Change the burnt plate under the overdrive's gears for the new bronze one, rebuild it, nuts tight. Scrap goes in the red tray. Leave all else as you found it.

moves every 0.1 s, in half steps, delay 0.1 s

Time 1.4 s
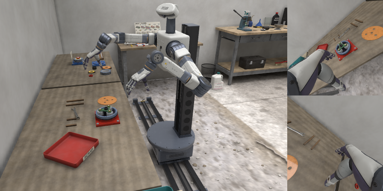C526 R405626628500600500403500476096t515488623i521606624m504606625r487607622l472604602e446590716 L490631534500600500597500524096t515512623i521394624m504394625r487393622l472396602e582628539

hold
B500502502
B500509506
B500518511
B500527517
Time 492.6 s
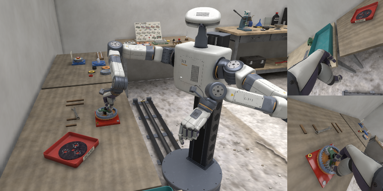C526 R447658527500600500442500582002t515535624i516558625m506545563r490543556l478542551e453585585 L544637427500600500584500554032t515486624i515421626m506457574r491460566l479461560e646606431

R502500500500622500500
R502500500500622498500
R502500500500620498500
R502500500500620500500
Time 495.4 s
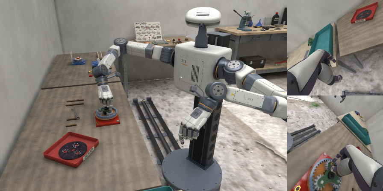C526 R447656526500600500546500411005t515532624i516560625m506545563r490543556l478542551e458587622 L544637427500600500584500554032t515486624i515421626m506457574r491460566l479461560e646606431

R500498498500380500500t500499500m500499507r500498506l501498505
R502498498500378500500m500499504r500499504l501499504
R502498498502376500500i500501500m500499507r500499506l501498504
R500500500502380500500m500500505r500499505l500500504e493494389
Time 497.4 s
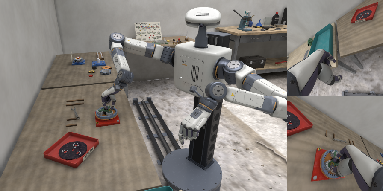C526 R447655526501600501400501508007t515531624i515563625m507543574r490540566l478539559e455574596 L544637427500600500584500554032t515486624i515421626m506457574r491460566l479461560e646606431

R498500502498382500500
R498500502498388502500
R498502500498398500500
R498504500498410500500
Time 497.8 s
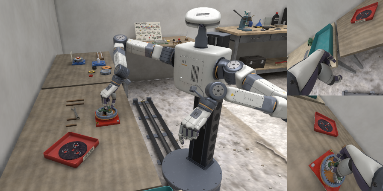C526 R448655527500600501424500435007t515531624i515563625m507543574r490540566l478539559e458581620 L544637427500600500584500554032t515486624i515421626m506457574r491460566l479461560e646606431

R496504499498424500500e514516537
R496504499498444500500e508522526
R498502500500470500500
hold
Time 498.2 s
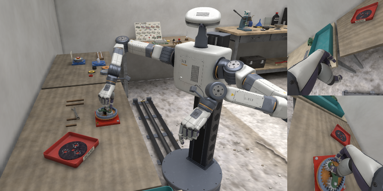C526 R447655526500600500462500407007t515531624i515563625m507543574r490540566l478539559e461585629 L544637427500600500584500554032t515486624i515421626m506457574r491460566l479461560e646606431

R498500500500498500500
hold
hold
R500502502t500502500i500497500
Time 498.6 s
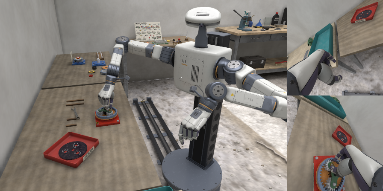C526 R447655526499600500464500407007t515531624i515563625m507543574r490540566l478539559e461586629 L544637427500600500584500554032t515486624i515421626m506457574r491460566l479461560e646606431

Rt500504500i500496500
Ri500496500
R500504500t500503500i501496500
R500508500t500503500i501496500
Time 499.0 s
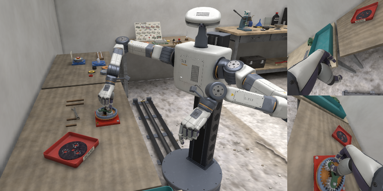C526 R447656526500600500464500407002t515535624i516559625m507543574r490540566l478539559e461586629 L544637427500600500584500554032t515486624i515421626m506457574r491460566l479461560e646606431

R500510500500504498500t500499500i500499500
R500508500500524498500t500504499i500495498m500500499r500500499
R500510500502548500500t501506498i501494498m500500497r500500497l501501498
R500508500502574500500e486518473
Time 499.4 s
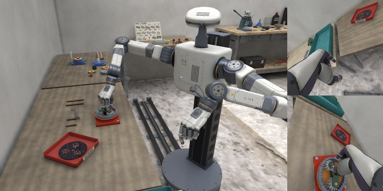C526 R447656526500600500455500411001t515535624i516557625m507543573r490540565l478539559e461586629 L544637427500600500584500554032t515486624i515421626m506457574r491460566l479461560e646606431

R500508500500594500500m500500497r500500497l501500497e479524456
R498508502500608500500m500500497r500500497l500500498e472516428
R498508502500618500500
R500508502502622500500m500500497r500501498l500501498
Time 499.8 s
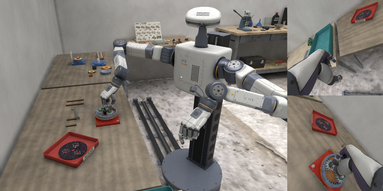C526 R447656526501600500411500455000t514536623i517557625m507544569r490540562l479539556e458589621 L544637428500600500584500554032t515486624i515421626m506457574r491460566l479461560e646606431

R500508502502622500500e477494376
R502508502502624500500e485494376
R502508502502624500500e493492385
R502508502504622499500e502472391
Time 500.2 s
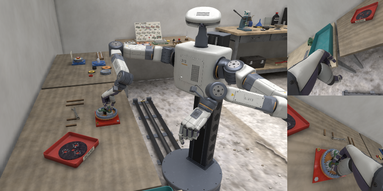C526 R447657527500600499407501535000t514536623i517557625m507544567r490541560l479540554e453588599 L544637427500600500584500554032t515486624i515421626m506457574r491460566l479461560e646606431

R502508500504624499500t503505499r499501499e511450398
R502506500504624501500e515456415
R502506500502624500500e511484437
R502506500500622500500
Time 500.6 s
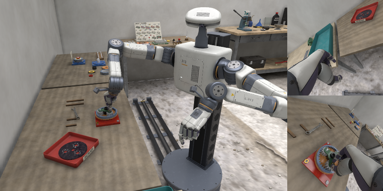C526 R447657527500600500464500593000t515536623i517557625m507544567r490541559l479540554e454581580 L544637427500600500584500554032t515486624i515421626m506457574r491460566l479461560e646606431

R502508500500622498500
R502506500500622498500e496526499
R500506498500624498500
R500506498500624500500
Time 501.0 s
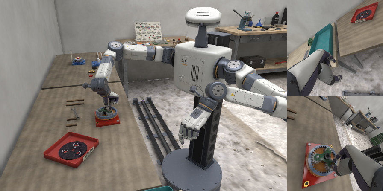C526 R447657527500600500544500590000t516536624i517557625m507544567r490542559l479540554e454584576 L544637427500600500584500554032t515486624i515421626m506457574r491460566l479461560e646606431

R500508498500624498500
R500508500500622498500
R500508498500624498500
R500506498500624500500
